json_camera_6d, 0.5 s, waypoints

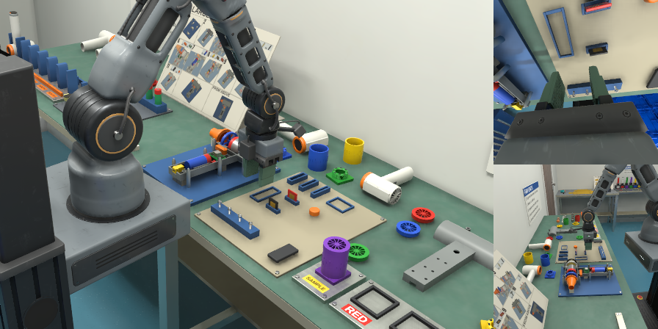R 27 23 1441, -5 87 48, 64 40 -66, 42. Base. Camera 787, 4 -88 -48
{"arm": {"position": [0.027, 0.023, 1.441], "rotation": [0.770, -0.276, 0.576, 0.637, 0.399, -0.660], "gripper": 0.042}, "base": [0.000, 0.000, 0.000]}

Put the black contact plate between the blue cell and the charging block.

{"arm": {"position": [0.069, 0.057, 1.438], "rotation": [0.768, -0.279, 0.577, 0.640, 0.391, -0.662], "gripper": 0.042}, "base": [0.000, 0.000, 0.000]}
